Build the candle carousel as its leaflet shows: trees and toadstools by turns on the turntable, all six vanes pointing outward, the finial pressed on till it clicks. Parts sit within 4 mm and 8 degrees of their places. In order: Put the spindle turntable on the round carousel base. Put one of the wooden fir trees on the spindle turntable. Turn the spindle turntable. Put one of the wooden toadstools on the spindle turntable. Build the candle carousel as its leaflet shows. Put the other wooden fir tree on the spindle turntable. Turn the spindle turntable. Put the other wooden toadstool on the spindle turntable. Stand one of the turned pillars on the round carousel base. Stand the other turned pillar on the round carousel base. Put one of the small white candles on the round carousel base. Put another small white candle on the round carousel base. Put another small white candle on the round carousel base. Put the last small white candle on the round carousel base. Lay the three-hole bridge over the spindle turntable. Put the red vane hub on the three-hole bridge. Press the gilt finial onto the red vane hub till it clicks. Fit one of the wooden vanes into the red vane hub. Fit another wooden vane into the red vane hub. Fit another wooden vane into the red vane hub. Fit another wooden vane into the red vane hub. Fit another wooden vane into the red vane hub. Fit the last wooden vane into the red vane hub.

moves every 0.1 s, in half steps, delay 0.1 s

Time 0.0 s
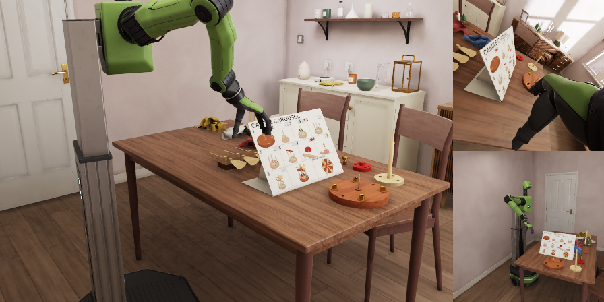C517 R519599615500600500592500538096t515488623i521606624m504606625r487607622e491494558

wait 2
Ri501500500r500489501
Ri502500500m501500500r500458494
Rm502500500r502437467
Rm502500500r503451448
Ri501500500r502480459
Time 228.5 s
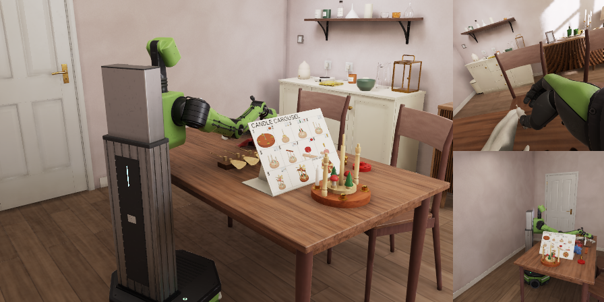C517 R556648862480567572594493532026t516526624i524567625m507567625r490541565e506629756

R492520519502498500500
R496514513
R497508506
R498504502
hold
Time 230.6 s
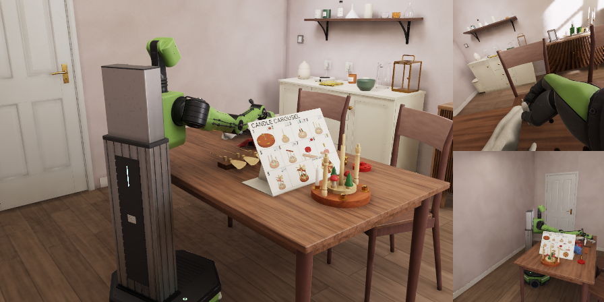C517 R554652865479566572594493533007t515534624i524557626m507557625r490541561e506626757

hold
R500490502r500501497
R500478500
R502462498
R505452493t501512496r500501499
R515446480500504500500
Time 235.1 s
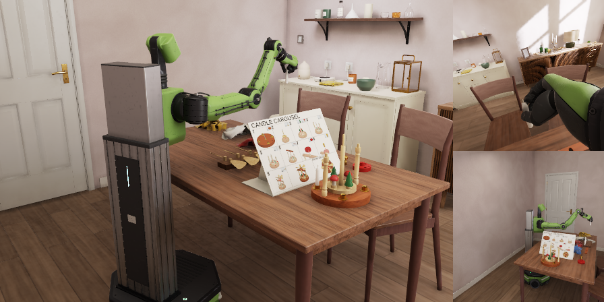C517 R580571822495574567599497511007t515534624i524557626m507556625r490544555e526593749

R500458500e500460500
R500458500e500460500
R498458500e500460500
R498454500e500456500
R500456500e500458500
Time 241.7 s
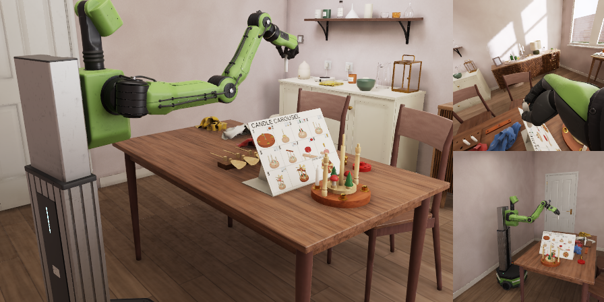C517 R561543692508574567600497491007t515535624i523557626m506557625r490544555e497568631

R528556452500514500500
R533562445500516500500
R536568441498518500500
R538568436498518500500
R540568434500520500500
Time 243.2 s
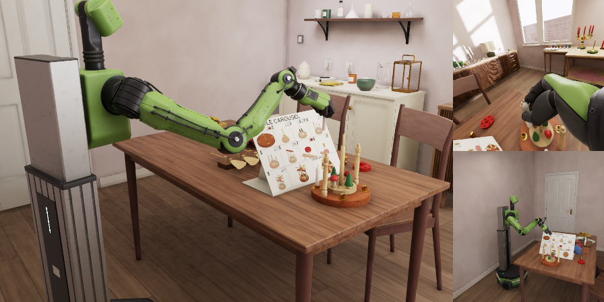C517 R591592644538574555584497446007t514535624i523557626m506557625r490544555e502601595

R531564427500518500500
R529568428500516500500e489512449
R525570430500516500500
R521574433498514500500
R518578439498510500500
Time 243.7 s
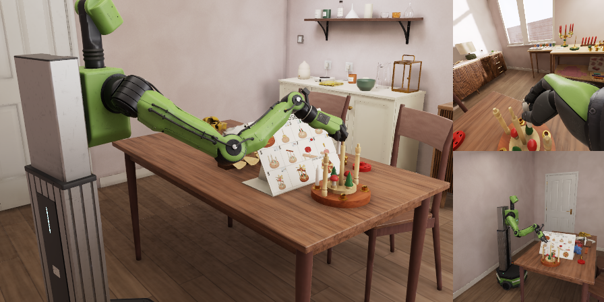C517 R600609625546574549575497434007t514535624i523557626m506557625r490544555e501605582

R513578450500508500500
R505578463500504500500
R499570478
R495560491500496500500
R494546499
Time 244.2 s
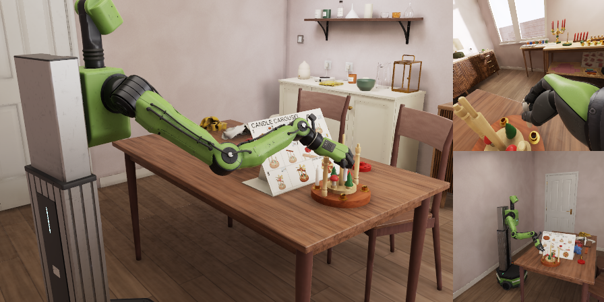C517 R603631613548574546571497430007t514535624i523557626m506557625r490544555e496611574

R496532503500496500500
R498516502
hold
hold
hold
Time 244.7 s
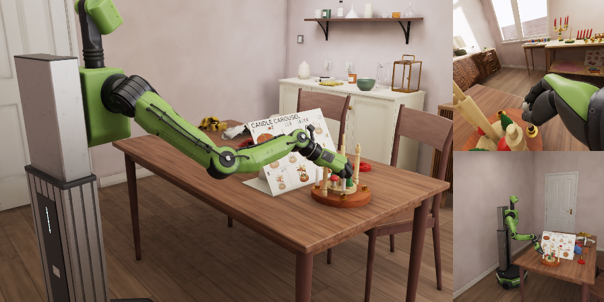C517 R602638613547574547573497432007t514535624i523557626m506557625r490544555e495612574

hold
R500502500
R500506500500498500500
R498510502
R498510500
R500510498500498500500
R500510498
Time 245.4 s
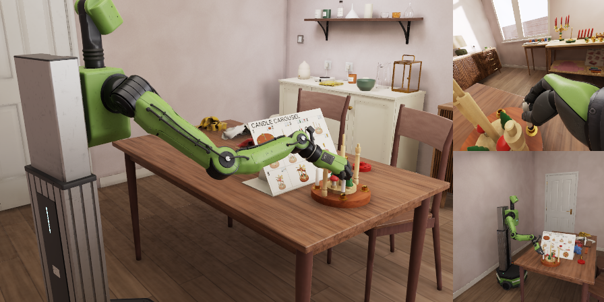C517 R602639613547574548574497432007t514535624i523557626m506557625r490544555e495613573

R500508500
R500508500
R500506500
R498506500500498500500
R498508500
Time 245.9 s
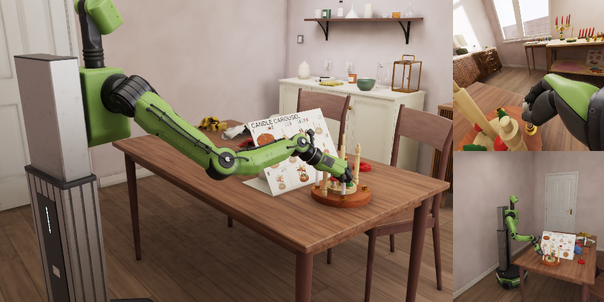C517 R602642613547574548574497433007t514535624i523557626m506557625r490544555e495613574

R500508500
R500510500500498500500
R500510500
R500510500t502511497m500496498
R500508500
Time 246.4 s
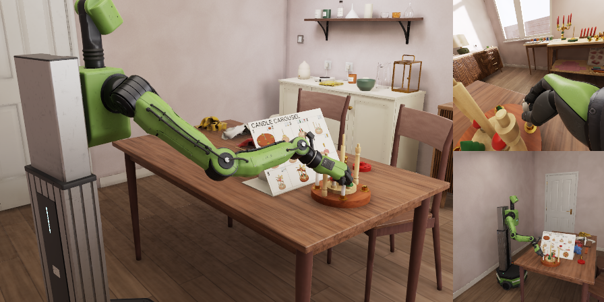C517 R602644613546574548575496434007t514535624i523557626m506557625r490544555e494613574

R500510500500498500500
R500510500
R500508500
hold
hold
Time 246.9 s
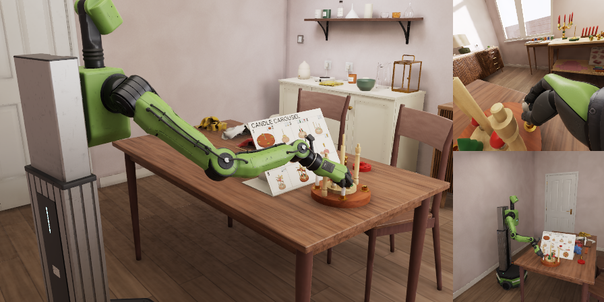C517 R602646613546574549576496435007t515534624i523557626m506556625r490544555e494614574

Rt500506498i499496499m500498499
Rt499500500i500499500m500499500
Rt500498500i500501500m500501500
Rt500497500i500503500m500503500
Rt500497500i500504500m500505500
Rt500493500i500508500m500509500r500499502
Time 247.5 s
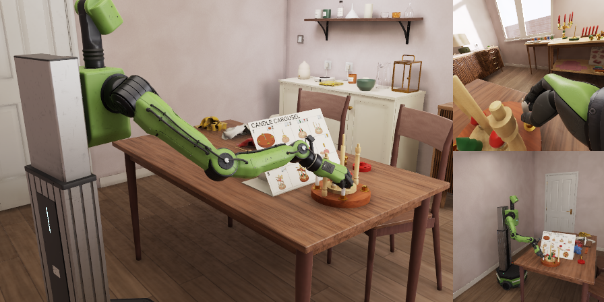C517 R602647613546574549576497435012t515531624i523559626m506559625r490544555e494614574

Rt500495500i500507500m500508500r500499505
Rr500499506
Rr500499505
Rr500499505
Rr500498504
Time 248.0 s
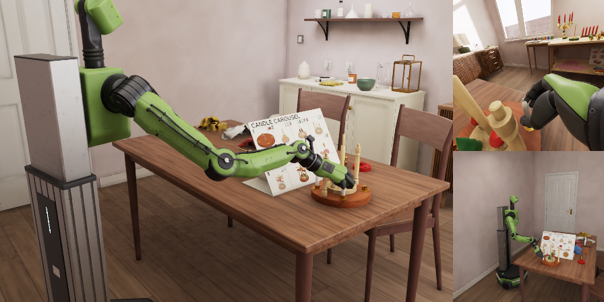C517 R602647613546574549576497435026t515526624i523567626m506567625r490541563e494614574

hold
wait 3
R498498498
hold
hold
hold
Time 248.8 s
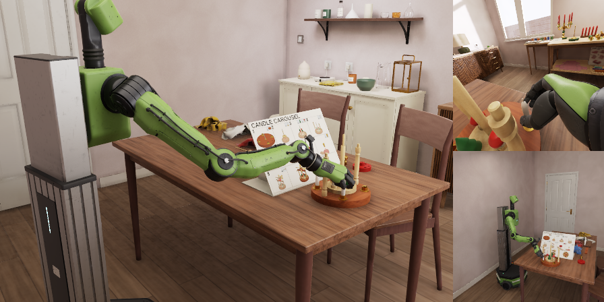C517 R602646613546574549576496435026t515526625i523567626m506567625r490540566e494614574

R496494497500502500500
R488484489500504500500
R481472480500508500500
R478462473500512500500
R483450462496516503500
R491442451491520505500
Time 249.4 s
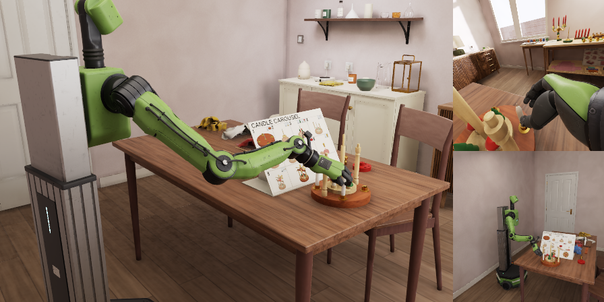C517 R598640607549575545570496429026t515526625i523567626m506567625r490540566e493614566

R510438438487522510500
R525436428484522516500
R530434423483522522500
R530432419485518524500
R523430418489516526500
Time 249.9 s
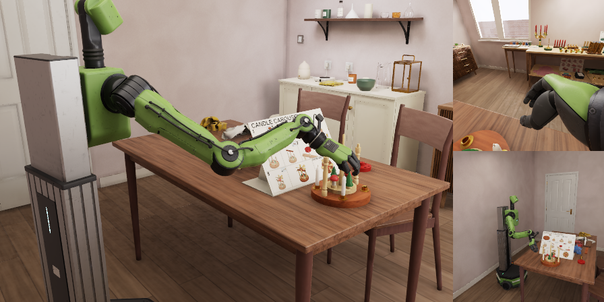C517 R602625591547584527557494418026t515526625i523567626m506567625r490540566e500604567

R517430417493512525500
R511430420497508523500
R506434423501504520500
R503442429502502516500
R500452439503502510500
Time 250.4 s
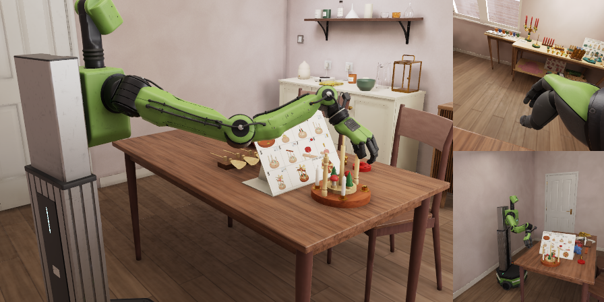C517 R607607570529594519550502414026t515526625i523567626m506567625r490540566e509584569

R500464452503502506500
R499474464
R499484478
hold
R500500500500500500500
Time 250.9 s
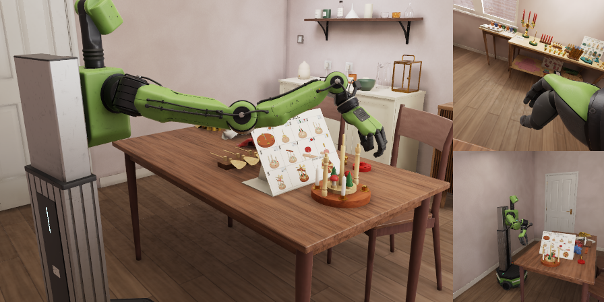C517 R607599558524595521549507413026t515526625i523567626m506567625r490540566e511574566

R500500502
hold
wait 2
B502500502
B506500509
B513500520
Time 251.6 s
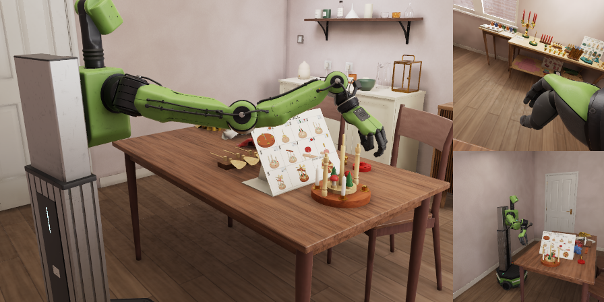C517 R607599558524595521549507413026t515526625i523567626m506567625r490540566e511574567

R503502506 B520501531
R503502508 B527501541
R501502508 B533501549
R499500504 B539502557
B544503566
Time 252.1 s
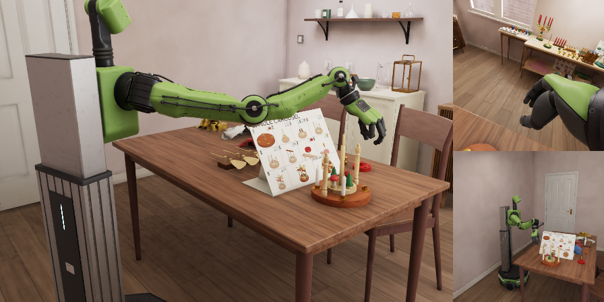C517 R618599594521595524560507420026t515526625i523567626m506567625r490540566e522574591

B548503572
R499500506 B551503575
R499498504 B553504578
B554504581
B554504581
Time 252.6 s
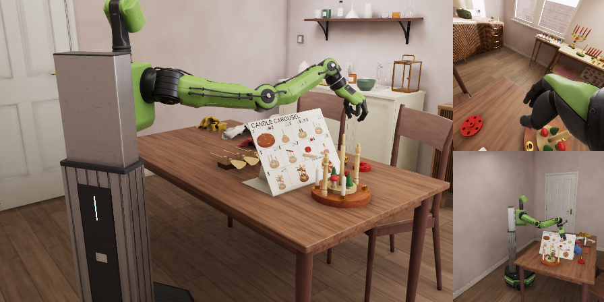C517 R625599677514595529579507439026t515526625i523567626m506567625r490540566e533575648

B554504580
B552504578
B549504574
B546504568
B542503561
